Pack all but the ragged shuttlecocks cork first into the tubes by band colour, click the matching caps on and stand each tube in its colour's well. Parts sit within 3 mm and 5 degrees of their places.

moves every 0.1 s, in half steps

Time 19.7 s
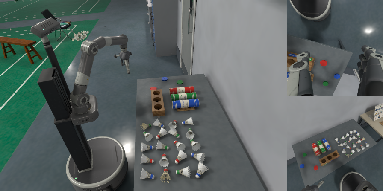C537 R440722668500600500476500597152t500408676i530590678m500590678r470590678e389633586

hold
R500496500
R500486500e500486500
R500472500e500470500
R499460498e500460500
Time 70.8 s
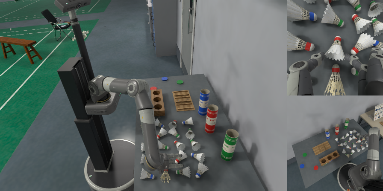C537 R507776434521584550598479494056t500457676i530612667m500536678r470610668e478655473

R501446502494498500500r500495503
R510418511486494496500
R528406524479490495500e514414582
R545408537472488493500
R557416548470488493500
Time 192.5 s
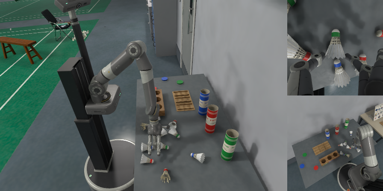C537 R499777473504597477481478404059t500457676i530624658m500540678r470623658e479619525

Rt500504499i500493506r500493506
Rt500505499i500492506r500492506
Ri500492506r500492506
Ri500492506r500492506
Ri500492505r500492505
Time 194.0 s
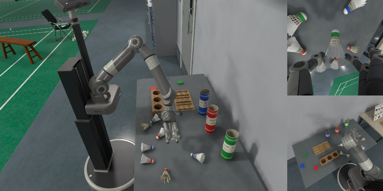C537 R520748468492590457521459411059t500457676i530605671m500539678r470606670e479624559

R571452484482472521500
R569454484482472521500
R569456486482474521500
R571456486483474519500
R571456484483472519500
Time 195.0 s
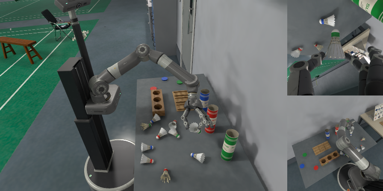C537 R559723460492567426576456452059t500457676i530605671m500539678r470606670e488643564

R572462481483474519500
R571462486483472519500
R571460484483472519500
R571462484483472519500
R572464481483472519500
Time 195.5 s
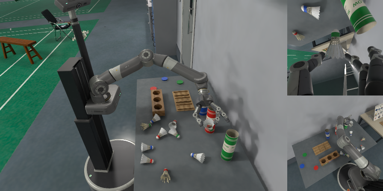C537 R579712455501554416592467480059t500457676i530605671m500539678r470606670e493651559

R574466482483472519500
R574466482481472519500
R574468482483472519500
R574470482483472519500
R576472480483472519500
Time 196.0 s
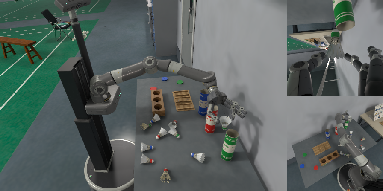C537 R600703450514542410599485508059t500457676i530605671m500539678r470606670e498659548

R576480480483472519500
R556502485486476515500
R533524491489480510500
R518522498491486505500
R508510499
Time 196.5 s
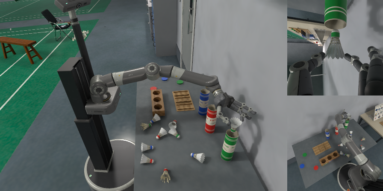C537 R612705447525534409597498526059t500457676i530605671m500539678r470606670e501668540

R502502499500498500500
hold
hold
hold
R499528498496500499500
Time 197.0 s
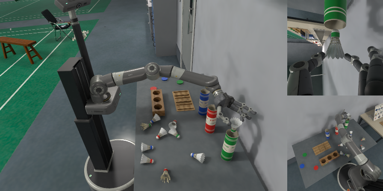C537 R612705447525534409596498526059t500457676i530605671m500539678r470606670e501668540

R497556499491500499500
R500572500493500498500
R500570500
R497558499
R500542500
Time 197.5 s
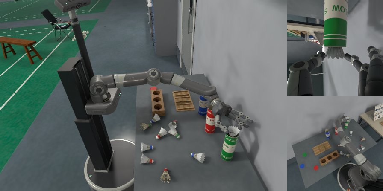C537 R611723447526530408596498526059t500457676i530605671m500539678r470606670e502679541

R501524502
R498512501
hold
R500502500
hold
hold
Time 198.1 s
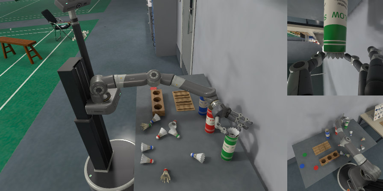C537 R611725447526530408596498526059t500457676i530605671m500539678r470606670e502682540

Rt500503499m500495499
Rt500501500m500498500
R500498500t500499500m500501500
Rt500498500m500502500
Rt500497500m500503500
Rt500495500m500504500
Rt500488500i500509494m500512500r500509494
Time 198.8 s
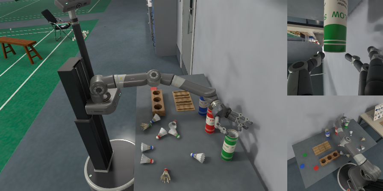C537 R611725447526530408596498526065t500454676i530605671m500542678r470606670e502681540

Rt500487500i500514490m500514500r500513492
Rt500490500i500515489r500513491
Ri500511491r500510492
Ri500507494r500505495
hold
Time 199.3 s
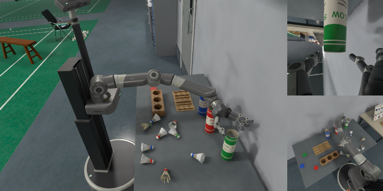C537 R611725447526530408596498526090t500442676i530622659m500556678r470618663e502681540

Ri500503498r500506494
hold
hold
R500498500
R500492500
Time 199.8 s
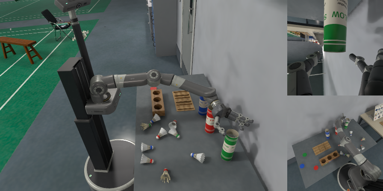C537 R611725447526530408596498526091t500442676i530625657m500556678r470618662e502681540

R496464501508502499500
R492436507520504497500
R469432526526506495500
R446452546528508495500e476394564
R431474562528510495500
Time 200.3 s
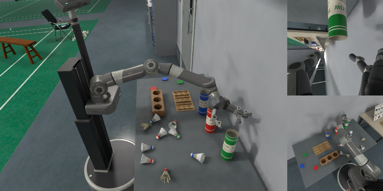C537 R605712453524545414597491522091t500442676i530625657m500556678r470619662e499661548

R422494568530510496500
R418510569533510497500
R420518568532510495500
R422524568530510496500
R421528566531510498500
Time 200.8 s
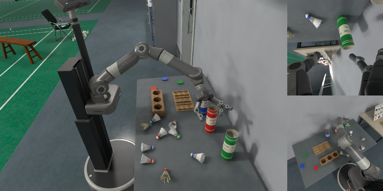C537 R583715472521566428598481510091t500442676i530625657m500556678r470619662e485635562

R422532563533510497500
R422536563532512495500
R424540562532512495500
R426544562533510497500
R427546559533508497500
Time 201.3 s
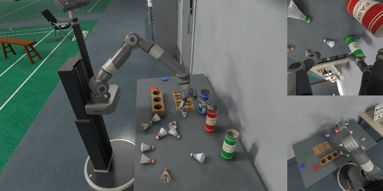C537 R562726490519584449597475495091t500442676i530625657m500556678r470619662e472618562

R427548557531508498500
R429552557530510496500
R431556556532510495500
R434560553532510495500
R437564551532508495500
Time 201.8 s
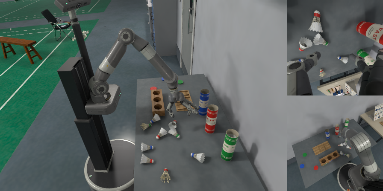C537 R543741507520594473595474480091t500442676i530625657m500556678r470619662e464607554

R442574548533508497500e504490433
R448582539533508497500e520502425
R466578523528508496500e530512415
R484566508524506496500e533520412
R494546502516504497500
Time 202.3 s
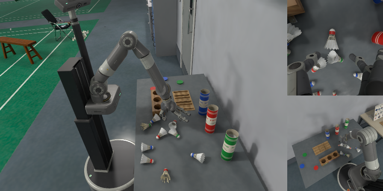C537 R531762516522597496592478467091t500442676i530625657m500556678r470619662e469609535

R500522500509502497500
R500508500
hold
hold
hold
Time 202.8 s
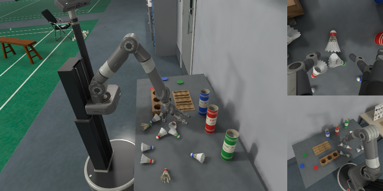C537 R531765516523597500591478466091t500442676i530625657m500556678r470619662e471610529

R501528497t500506500m500494500
R501554497501500502500t500512500m500488500
R502556499t500512500m500488500
R500542500t500511500m500488500
R498522501t500511500m500488500
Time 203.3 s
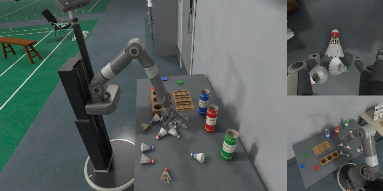C537 R531776516522597500592479466068t500453676i530625657m500544678r470619662e478617524

Rt500512500m500488500
R500500500t500501500m500498500
Rt500502499i500497503m500494498r500504497
Ri500494506m500493498r500501500
Rt500505499i500493506m500492498r500498502
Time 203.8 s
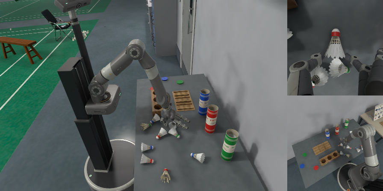C537 R531777516523597500591479466059t500456676i530623659m500539678r470620661e478618523

Ri500493506r500495504
hold
Ri500498502m500494499r500497502
Rr500497502
R500494500r500497502
R502464499496498499500i500499500r500496503
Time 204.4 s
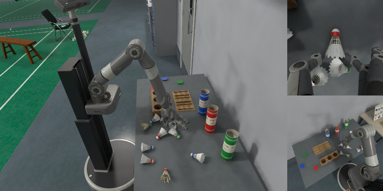C537 R531776516523597500591479466059t500457676i530614666m500538678r470614666e478618523

R504434501491496499500
R511430502485494501500i500498502r500497502
R521442499480492503500i500494504r500499501e474482602
R527448499478492503500e477490593
R534440499475490502500i500498501e476494589
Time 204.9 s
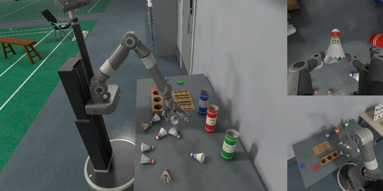C537 R535760516523597488593475475059t500457676i530609669m500538678r470611668e470610544

R544430497471488502500i500498501r500503498e474500590
R552426497467486503500e476508589
R557424495463484502500e480516589
R561422493462484501500i500498501e484524588
R564422495463486502500
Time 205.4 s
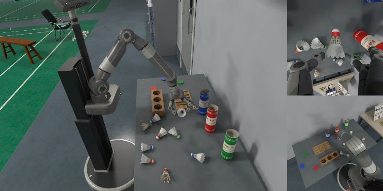C537 R549739514525590464596472496059t500457676i530607670m500538678r470613666e463611566

R566424494463486502500
R568426493462484501500
R568428493462484501500
R570428495460484501500
R572430494461484503500
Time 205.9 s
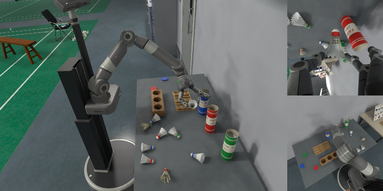C537 R568718512531574440595476519059t500457676i530605671m500538678r470614666e464621581

R571432492463484502500
R573434489464484500500
R575438491464484500500
R581448491462482501500
R585464489462482501500
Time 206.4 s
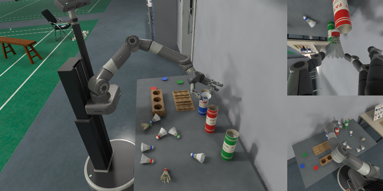C537 R589700509540552424591488539059t500457676i530605671m500538678r470614666e470634586

R574492489466484501500
R544528493470488500500
R518544498478490499500
R505530502489492500500
R502510499496496499500
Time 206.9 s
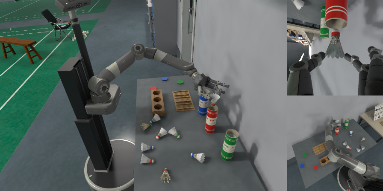C537 R600704508547535419587498550059t500457676i530605671m500538678r470614666e476651590

hold
R499504498
hold
hold
R500528500495500498500
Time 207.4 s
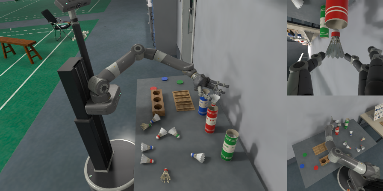C537 R600705507548534419586499550059t500457676i530605671m500538678r470614666e476652591

R498556501492500496500
R501570502495500498500
R500568500
R497556499
R500540500
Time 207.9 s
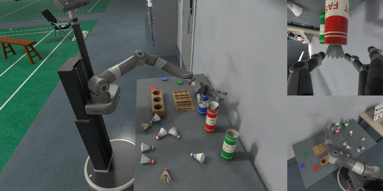C537 R600721507548530418586499550059t500457676i530605671m500538678r470614666e478666594

R500524500
R499514498
hold
hold
hold
Rt500503500m500497500
